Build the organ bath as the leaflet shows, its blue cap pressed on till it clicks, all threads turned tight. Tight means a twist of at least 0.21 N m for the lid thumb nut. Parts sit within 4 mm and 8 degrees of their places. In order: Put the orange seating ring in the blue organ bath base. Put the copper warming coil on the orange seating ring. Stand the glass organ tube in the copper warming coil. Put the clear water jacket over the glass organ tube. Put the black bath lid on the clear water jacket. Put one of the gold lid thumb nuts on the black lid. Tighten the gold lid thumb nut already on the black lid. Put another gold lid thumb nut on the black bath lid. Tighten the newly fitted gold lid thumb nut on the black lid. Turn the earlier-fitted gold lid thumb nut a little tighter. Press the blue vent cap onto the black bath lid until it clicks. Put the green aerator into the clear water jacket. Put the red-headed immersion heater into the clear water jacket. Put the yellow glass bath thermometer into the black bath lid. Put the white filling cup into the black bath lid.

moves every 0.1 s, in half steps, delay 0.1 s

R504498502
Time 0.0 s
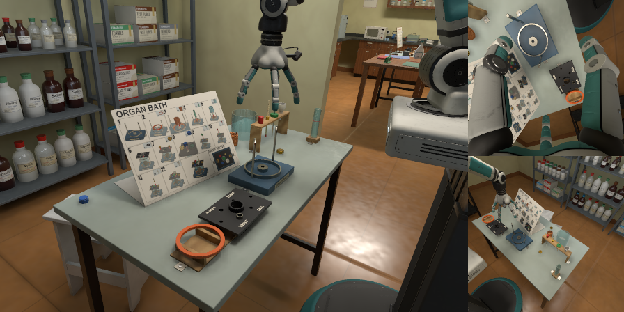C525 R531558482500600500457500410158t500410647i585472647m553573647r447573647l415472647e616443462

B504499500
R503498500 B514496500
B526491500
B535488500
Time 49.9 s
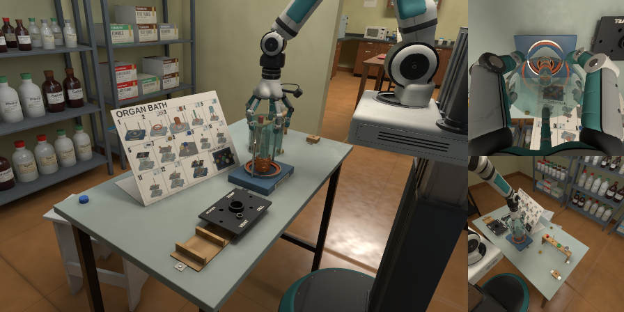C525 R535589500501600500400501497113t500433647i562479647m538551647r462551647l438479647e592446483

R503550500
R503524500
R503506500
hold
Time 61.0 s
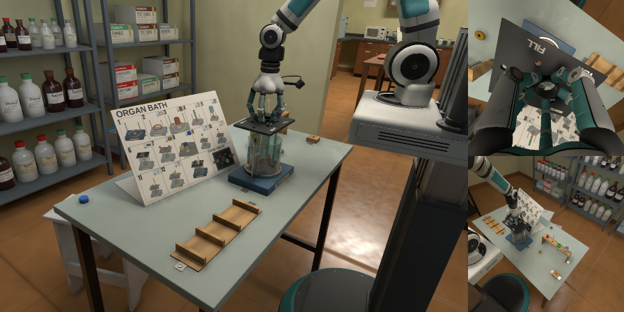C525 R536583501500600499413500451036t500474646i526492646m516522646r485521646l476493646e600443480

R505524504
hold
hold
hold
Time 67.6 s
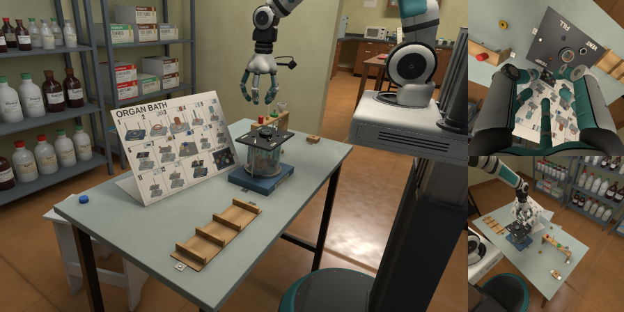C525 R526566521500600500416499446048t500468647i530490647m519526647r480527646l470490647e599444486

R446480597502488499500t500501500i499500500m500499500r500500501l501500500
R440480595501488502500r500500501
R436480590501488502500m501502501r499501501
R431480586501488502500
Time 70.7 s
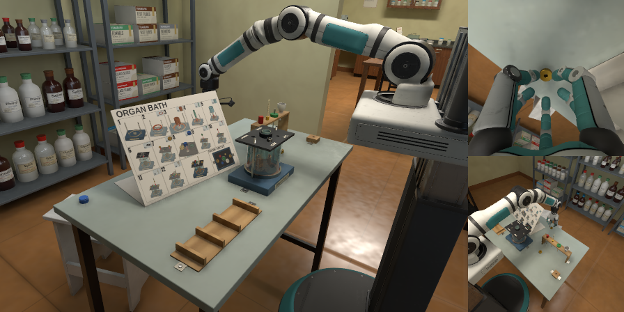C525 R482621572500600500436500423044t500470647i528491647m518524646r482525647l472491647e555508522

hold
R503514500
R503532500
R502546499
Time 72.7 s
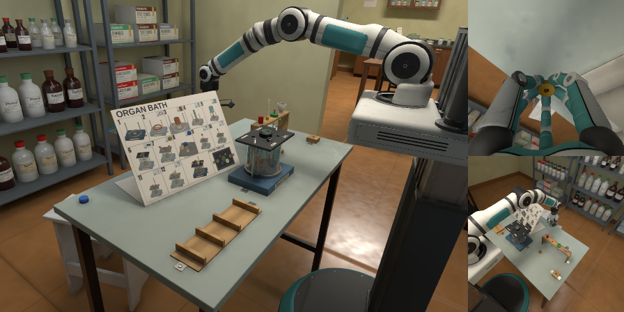C525 R482617572500600500436500423024t500481647i518494646m512517647r488516647l482494646e556503521

R502388499
R502388499
R503388498
R505388497500496500500
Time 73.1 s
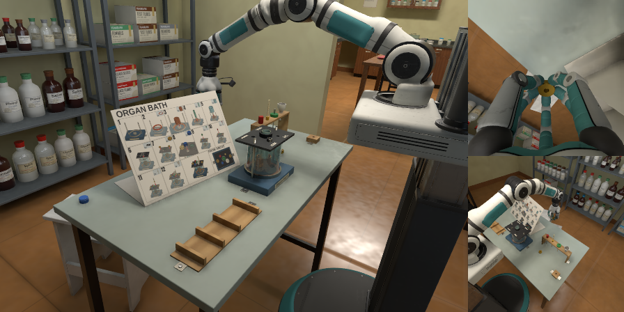C525 R482593572499600500436500423024t500481647i518494646m512517647r488516647l482494646e560490518

R509390491500486500500
R517392483500476500500
R528400467499462498500
R540412452499448498500
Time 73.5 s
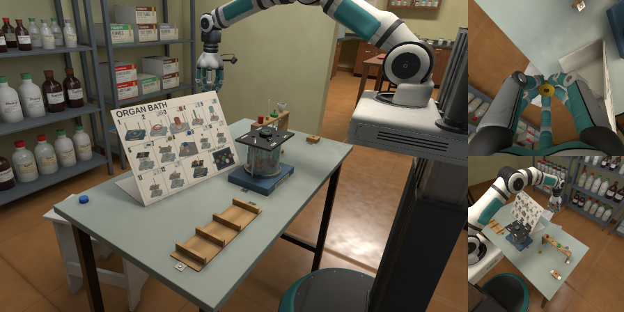C525 R484570569499600500446500416024t500481647i518494646m512517647r488516647l482494646e566476513

R552438436500442500500
R563466423500442500500
R567492415499442498500m491485491l513507492
R566510414499442498500
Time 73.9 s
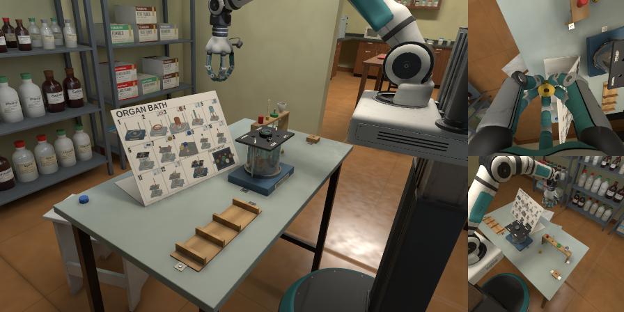C525 R495560555499600500486500401024t500481647i518494646m512517647r488516647l482494646e578459502

R563518413499444498500
R561518410500444500500
R557518408500444500500
R552518404499442498500
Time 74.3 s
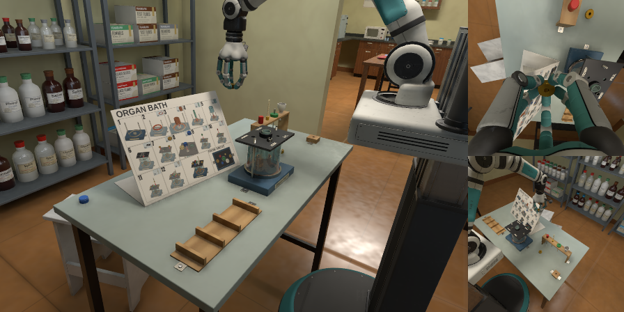C525 R508564536499600500528501404024t500481647i518494646m512517647r488516647l482494646e588450492

R545520401499442498500
R541520402500442500500
R537518400498444501500
R533520398497444500500
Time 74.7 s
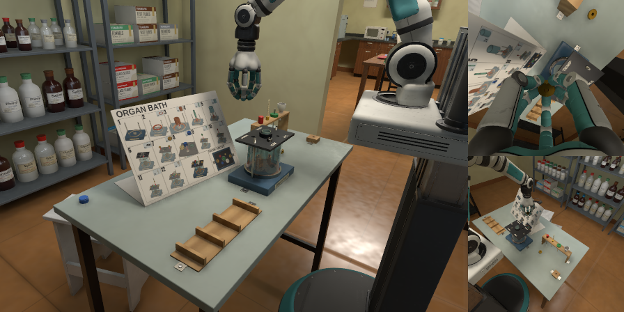C525 R517568514500600501566501424024t500481647i518494646m513517647r488516647l482494646e595445483

R531526399499444498500
R529534403499444498500
R527548414498454501500
R523558429498468501500
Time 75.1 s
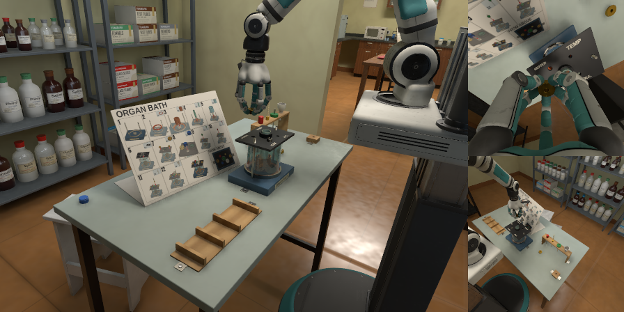C525 R523575493500600501590500457024t500481647i518494646m513517647r488516647l482494646e597444478

R515558460498484501500
R507548485
R504526499
hold
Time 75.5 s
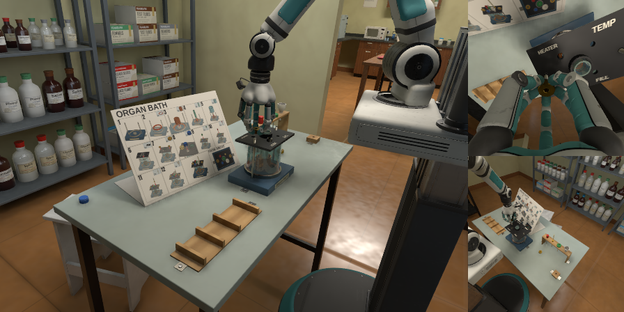C525 R525587485500600500594500467024t500481647i518494646m513517647r488516647l482494646e591446477

R503498500500500500500
hold
hold
hold
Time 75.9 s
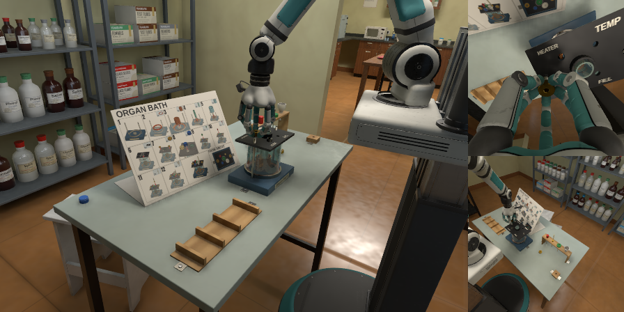C525 R525587485500600500594500467024t500481647i518494646m513517647r488516647l482494646e591447477

hold
R502498503
hold
hold
Rl513506493
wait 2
R504500502
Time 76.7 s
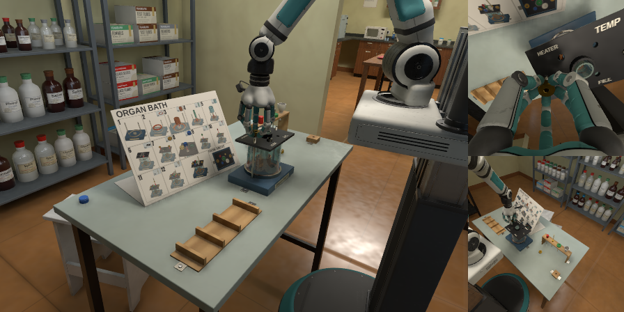C525 R525587485500600500594500467024t500481647i518494646m512517647r488516647l482494646e591447477

R502504503
R502506503
R501506502
R503508500
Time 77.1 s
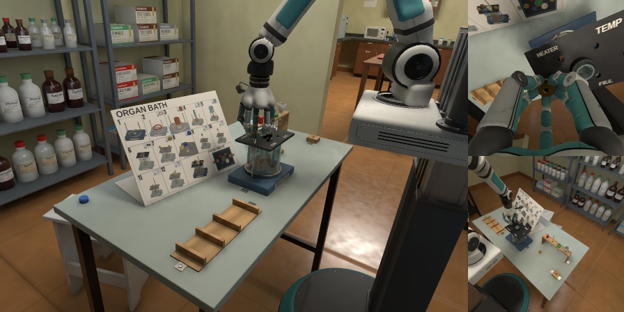C525 R525589486500600500594500467024t500481647i518494646m512517647r488516647l482494646e589447477

R503510500
R503510500
R504510502
R502508503
